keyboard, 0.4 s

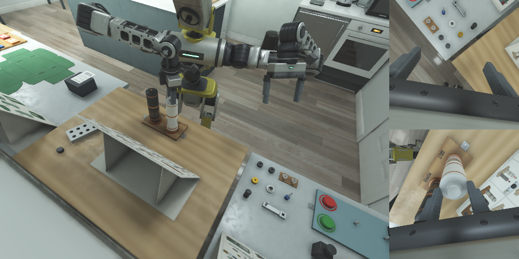R -59 492 596, 0 100 -1, 34 0 -94, 44. L 336 400 509, 7 88 -47, -99 0 -16, 110. Base. Camera 704, 5 75 66, 100 -7 0

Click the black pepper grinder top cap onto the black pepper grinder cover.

R> a50 r29 w18 e2
